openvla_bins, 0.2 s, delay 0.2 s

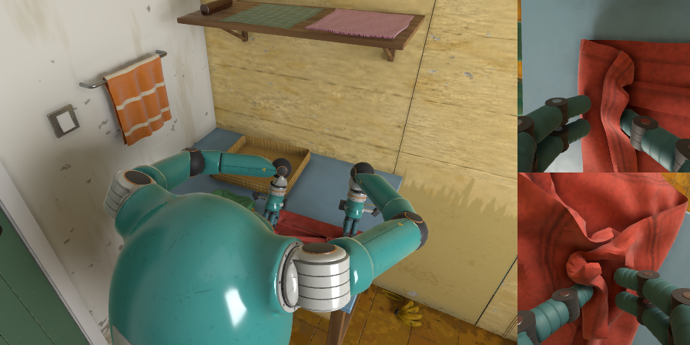R 291 223 1175, -15 94 31, -14 29 -95, 18, tips 0 -18 146, 12 17 147, -12 17 147. L 38 209 1231, -16 95 27, 38 -19 90, 22, tips 0 20 145, 12 -19 147, -12 -19 147. Base. Camera 1718, -4 -80 -60

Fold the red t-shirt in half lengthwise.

132 126 134 143 140 122 33 128 128 128 128 128 128 128 128 128 130 123 130 135 130 125 47 128 128 128 128 128 128 128 128 128 128 128 128
